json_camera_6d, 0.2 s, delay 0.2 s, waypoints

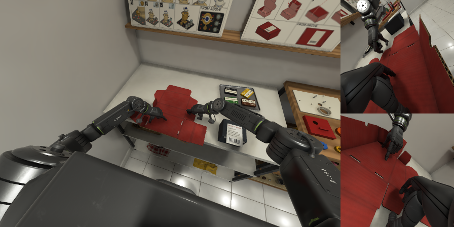R 145 20 747, -9 53 85, -86 -47 20, 28, tips 13 11 90, 13 67 91, 5 37 63, -8 34 56, -18 33 50. L -74 45 737, 1 57 82, -98 15 -10, 63, tips 12 13 102, 12 -89 104, 6 -36 62, -8 -34 55, -18 -33 50. Base. Head 18 55. Camera 1419, 0 -57 -82
{"right": {"position": [0.145, 0.020, 0.747], "rotation": [-0.499, 0.710, -0.497, -0.861, -0.468, 0.196], "gripper": 0.028, "thumb": [0.013, 0.011, 0.090], "index": [0.013, 0.067, 0.091], "middle": [0.005, 0.037, 0.063], "ring": [-0.008, 0.034, 0.056], "little": [-0.018, 0.033, 0.050]}, "left": {"position": [-0.074, 0.045, 0.737], "rotation": [0.179, 0.811, -0.557, -0.984, 0.152, -0.095], "gripper": 0.063, "thumb": [0.012, 0.013, 0.102], "index": [0.012, -0.089, 0.104], "middle": [0.006, -0.036, 0.062], "ring": [-0.008, -0.034, 0.055], "little": [-0.018, -0.033, 0.050]}, "base": [0.000, 0.000, 0.000], "head": [0.314, 0.960]}

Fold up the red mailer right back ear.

{"right": {"position": [0.144, 0.020, 0.749], "rotation": [-0.499, 0.710, -0.497, -0.861, -0.468, 0.197], "gripper": 0.028, "thumb": [0.013, 0.011, 0.090], "index": [0.013, 0.067, 0.091], "middle": [0.005, 0.037, 0.063], "ring": [-0.009, 0.034, 0.056], "little": [-0.017, 0.033, 0.050]}, "left": {"position": [-0.075, 0.049, 0.742], "rotation": [0.178, 0.807, -0.563, -0.984, 0.156, -0.089], "gripper": 0.047, "thumb": [0.014, 0.006, 0.105], "index": [0.013, -0.090, 0.104], "middle": [0.006, -0.036, 0.063], "ring": [-0.008, -0.034, 0.055], "little": [-0.018, -0.033, 0.050]}, "base": [0.000, 0.000, 0.000], "head": [0.301, 0.960]}
